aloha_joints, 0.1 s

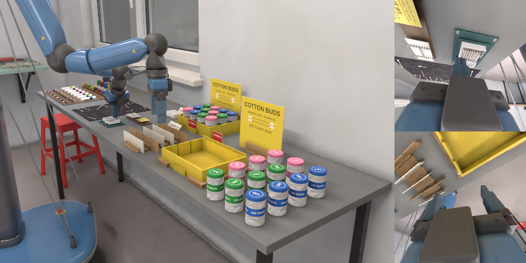R joints 26 16 89 0 -105 -26, 483 -416 162, 0 0 -100, 0 -100 0, 94. L joints -35 8 73 -15 -102 -35, 374 76 38, -14 40 -91, -94 -34 0, 1. Torso joints 736. Base. Camera 275 -1599 511, 26 91 -32, 96 -28 -1
[-0.614, 0.144, 1.279, -0.254, -1.780, -0.617, 0.01, 0.461, 0.275, 1.559, 0.000, -1.834, -0.461, 1.00, 0.736, 0.000, 0.000, 0.000]

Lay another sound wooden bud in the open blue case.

[-0.612, 0.147, 1.255, -0.249, -1.756, -0.613, 0.00, 0.461, 0.275, 1.559, 0.000, -1.834, -0.461, 1.00, 0.736, 0.000, 0.000, 0.000]
